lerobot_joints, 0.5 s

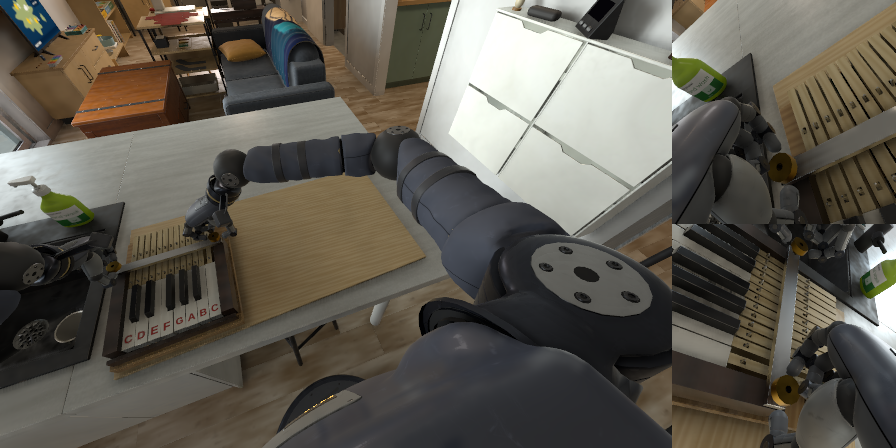R joints 76 25 -88 85 81 -48 -6, 570 12 987, 0 -1 -100, 43 90 -1, 21, tips 16 22 107, 17 72 108, 6 43 74, -10 40 66, -21 40 59. L joints 50 45 -54 97 42 -69 39, 609 228 988, -1 -1 -100, -99 10 1, 20, tips 16 -22 107, 17 -72 107, 7 -43 74, -10 -41 65, -22 -40 58. Torso joints 792. Base. Camera 112 -41 1496, 51 -34 -79, -55 -83 0
{"right_j1.pos": 75.7, "right_j2.pos": 24.8, "right_j3.pos": -88.3, "right_j4.pos": 84.6, "right_j5.pos": 80.5, "right_j6.pos": -48.2, "right_j7.pos": -5.6, "right_grip.pos": 22, "right_thumb_x.pos": 16.4, "right_thumb_y.pos": 21.9, "right_thumb_z.pos": 106.6, "right_index_x.pos": 16.8, "right_index_y.pos": 71.7, "right_index_z.pos": 107.6, "right_middle_x.pos": 6.4, "right_middle_y.pos": 43.5, "right_middle_z.pos": 74.2, "right_ring_x.pos": -9.7, "right_ring_y.pos": 39.9, "right_ring_z.pos": 65.8, "right_little_x.pos": -21.2, "right_little_y.pos": 39.8, "right_little_z.pos": 59.0, "left_j1.pos": 50.5, "left_j2.pos": 44.8, "left_j3.pos": -53.7, "left_j4.pos": 97.5, "left_j5.pos": 42.1, "left_j6.pos": -69.0, "left_j7.pos": 38.6, "left_grip.pos": 21, "left_thumb_x.pos": 16.5, "left_thumb_y.pos": -22.4, "left_thumb_z.pos": 106.5, "left_index_x.pos": 16.7, "left_index_y.pos": -71.7, "left_index_z.pos": 107.4, "left_middle_x.pos": 6.6, "left_middle_y.pos": -43.2, "left_middle_z.pos": 73.9, "left_ring_x.pos": -9.8, "left_ring_y.pos": -40.6, "left_ring_z.pos": 64.6, "left_little_x.pos": -21.8, "left_little_y.pos": -39.6, "left_little_z.pos": 58.4, "t1.pos": 791.7, "forward.pos": 0.0, "left.pos": 0.0, "turn_left.pos": 0.0}

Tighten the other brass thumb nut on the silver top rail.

{"right_j1.pos": 73.8, "right_j2.pos": 13.2, "right_j3.pos": -79.9, "right_j4.pos": 58.6, "right_j5.pos": 107.8, "right_j6.pos": -72.8, "right_j7.pos": -71.0, "right_grip.pos": 18, "right_thumb_x.pos": 16.4, "right_thumb_y.pos": 24.4, "right_thumb_z.pos": 106.1, "right_index_x.pos": 16.8, "right_index_y.pos": 69.7, "right_index_z.pos": 107.2, "right_middle_x.pos": 6.4, "right_middle_y.pos": 43.5, "right_middle_z.pos": 73.7, "right_ring_x.pos": -9.8, "right_ring_y.pos": 40.0, "right_ring_z.pos": 66.0, "right_little_x.pos": -20.9, "right_little_y.pos": 39.4, "right_little_z.pos": 59.3, "left_j1.pos": 51.4, "left_j2.pos": 26.2, "left_j3.pos": -51.5, "left_j4.pos": 89.2, "left_j5.pos": 15.8, "left_j6.pos": -109.0, "left_j7.pos": 89.6, "left_grip.pos": 18, "left_thumb_x.pos": 16.4, "left_thumb_y.pos": -24.0, "left_thumb_z.pos": 106.0, "left_index_x.pos": 16.4, "left_index_y.pos": -70.2, "left_index_z.pos": 106.9, "left_middle_x.pos": 6.6, "left_middle_y.pos": -43.3, "left_middle_z.pos": 74.3, "left_ring_x.pos": -9.8, "left_ring_y.pos": -40.6, "left_ring_z.pos": 65.4, "left_little_x.pos": -20.8, "left_little_y.pos": -39.2, "left_little_z.pos": 59.4, "t1.pos": 792.0, "forward.pos": 0.0, "left.pos": 0.0, "turn_left.pos": 0.0}
